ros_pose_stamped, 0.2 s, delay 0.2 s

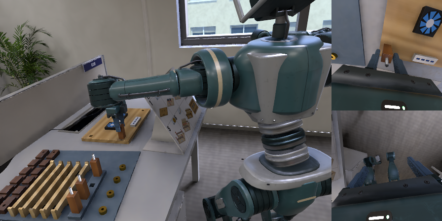R 327 -133 209, 0 0 -100, 0 -100 0, 110. L 389 518 81, 0 0 -100, 89 -45 0, 37. Base. Camera -609 477 605, 89 -16 -43, -22 -97 -9
right_pose: {position: {x: 0.3266, y: -0.1327, z: 0.2089}, orientation: {x: 1.000, y: 0.000, z: 0.000, w: 0.000}}
right_gripper: {position: 0.1100}
left_pose: {position: {x: 0.3886, y: 0.5182, z: 0.0811}, orientation: {x: -0.853, y: -0.523, z: 0.001, w: 0.000}}
left_gripper: {position: 0.0371}
base: {forward: 0.0000, left: 0.0000, turn_left: 0.000}

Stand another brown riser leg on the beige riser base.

right_pose: {position: {x: 0.3265, y: -0.1327, z: 0.2090}, orientation: {x: 1.000, y: 0.000, z: 0.000, w: 0.000}}
left_pose: {position: {x: 0.3552, y: 0.5324, z: 0.1522}, orientation: {x: -0.888, y: -0.460, z: -0.007, w: 0.001}}
left_gripper: {position: 0.0401}
base: {forward: 0.0002, left: -0.0001, turn_left: 0.000}
